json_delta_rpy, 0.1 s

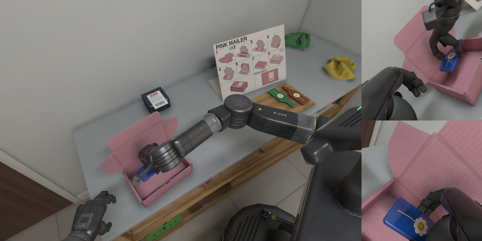R 601 102 866, 0 0 -100, 98 -21 0, 48, tips 15 17 124, 23 80 125, 6 80 125, -11 43 56, -22 42 51. L 584 308 941, 15 -21 -97, -55 79 -26, 50, tips 15 -15 124, 23 -79 125, 7 -79 125, -10 -40 66, -21 -39 59. Base. Camera 283 287 1561, 39 -49 -78, -84 -54 -8

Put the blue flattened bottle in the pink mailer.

{"right": {"position": {"x": -0.7, "y": 0.1, "z": -8.9}, "grip": 0.35}, "left": {"grip": 0.51}}
